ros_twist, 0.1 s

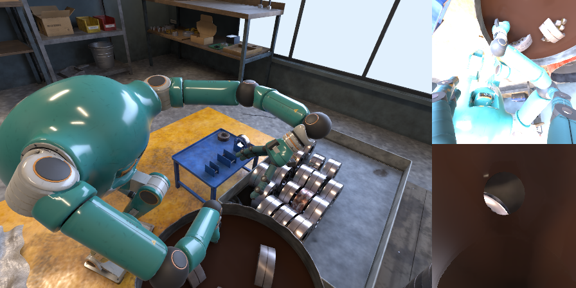R 447 43 212, 0 0 -100, -81 59 0, 28, tips 0 -24 145, 12 22 146, -12 20 146. L 543 60 641, -64 -30 -70, 43 -90 -1, 126, tips 0 82 141, 12 -81 143, -12 -81 143. Base. Camera 585 -442 1114, -22 77 -60, 95 31 5

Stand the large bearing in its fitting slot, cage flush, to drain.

right_twist: {linear: {x: 0.003, y: 0.001, z: 0.010}, angular: {x: 0.14, y: 0.15, z: 0.02}}
right_gripper: {position: 0.013}
right_thumb: {thumb_x: 0.000, thumb_y: 0.000, thumb_z: 0.000}
right_index: {index_x: 0.000, index_y: 0.000, index_z: 0.000}
right_middle: {middle_x: 0.000, middle_y: 0.000, middle_z: 0.000}
left_twist: {linear: {x: 0.000, y: 0.000, z: 0.000}, angular: {x: 0.00, y: 0.00, z: 0.00}}
left_gripper: {position: 0.126}
left_thumb: {thumb_x: 0.000, thumb_y: 0.000, thumb_z: 0.000}
left_index: {index_x: 0.000, index_y: 0.000, index_z: 0.000}
left_middle: {middle_x: 0.000, middle_y: 0.000, middle_z: 0.000}
cmd_vel: {linear: {x: 0.000, y: 0.000}, angular: {z: 0.00}}
